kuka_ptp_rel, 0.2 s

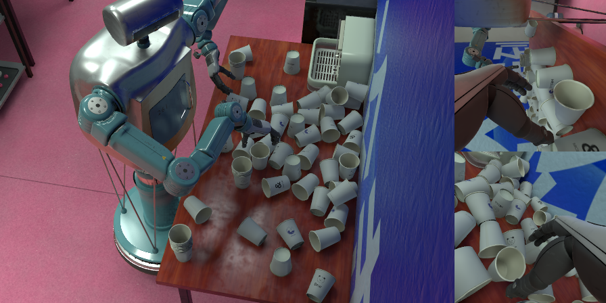R joints 75 5 -91 103 -143 71 -118, 399 129 135, -2 2 -100, 75 66 0, 86, tips 15 -4 124, 21 97 126, 4 97 125. L joints 19 100 -119 133 69 66 -93, 154 341 111, 73 16 -66, -36 92 -18, 82, tips 15 2 125, 21 -95 125, 4 -95 126. Torso joints 297. Base. Camera 977 -943 1614, -34 52 -78, 85 52 -3

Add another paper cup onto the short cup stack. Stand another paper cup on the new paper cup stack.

R: PTP_REL {A1 -1.09, A2 -1.48, A3 -1.68, A4 -2.40, A5 -2.10, A6 -0.71, A7 0.38}
R: GRIP(86.2)
L: PTP_REL {A1 0.45, A2 -3.94, A3 0.12, A4 -1.71, A5 2.24, A6 0.37, A7 -1.68}
L: GRIP(81.7)
